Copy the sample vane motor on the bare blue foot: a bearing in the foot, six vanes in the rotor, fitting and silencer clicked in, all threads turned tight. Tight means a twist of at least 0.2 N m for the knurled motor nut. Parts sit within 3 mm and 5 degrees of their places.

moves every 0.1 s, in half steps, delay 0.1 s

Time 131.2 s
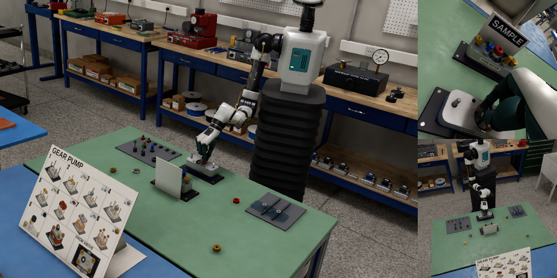C526 R518710634498600494428494431000t515540625i516554626m506545562r490543556l478541551e568680726

R501510502
R503510500
R503508500
hold
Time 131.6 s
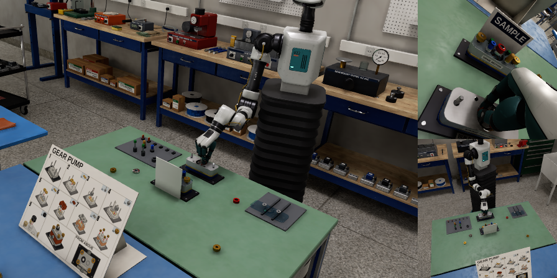C526 R518713634498600494428494431000t515540625i516554626m506545562r490543556l478541551e568680726

hold
Rt502508498i501492498
Rt501502499i501497499
Rt500499500i500501500
Rt500496500i500503500
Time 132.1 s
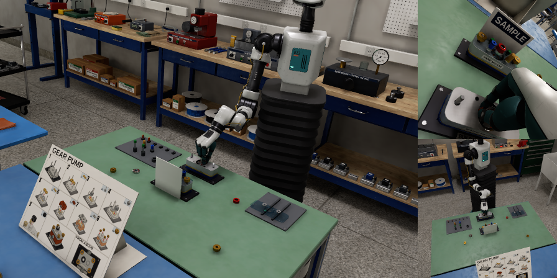C526 R518713634498600494428494431000t515540625i516554626m506545562r490543556l478541551e569680726

Rt500494500i499504499
Rt500489500i499508499m500499505r500498504l500500503
Rt500489500i499507499m500499504l500499503
Rt500490500i499504500m500499508r500498507l501498506
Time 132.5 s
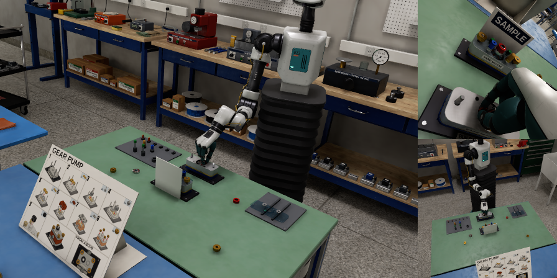C526 R518713634498600494428494431000t515536624i516558625m506545563r490543556l478541552e569680726

Rt500492500m500500505r500500504
Rt500494501i500499500r500500502l500500503
Rt500496501m500500502r500500502l500500502
Rm500500502r500500502l500500502
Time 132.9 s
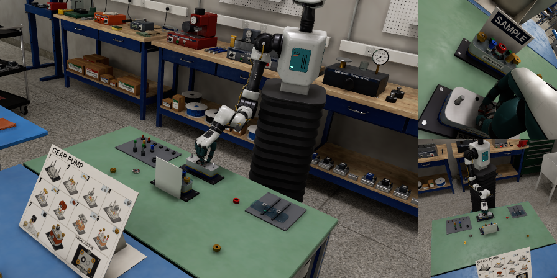C526 R518713634498600494428494431010t515528624i515563625m506544571r490541562l479540557e569680726

Rt500498501m500500502
Rm500500502r500500502
R501484502t500499501m500500502
R501458502t500499501r500499501
R500424500t500502500r500499501
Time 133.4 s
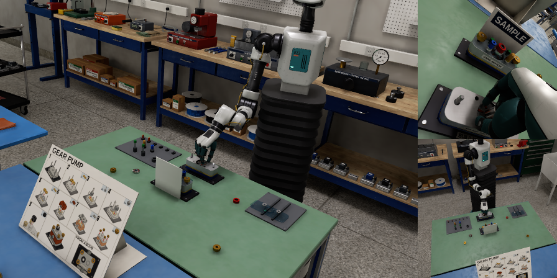C526 R518712634498600495427495431011t515527625i515562625m507544574r490541565l479539559e569680726

R498396501500504500500t500504500
R478396521500516500500
R443418555503534500500
R415452583504546499500
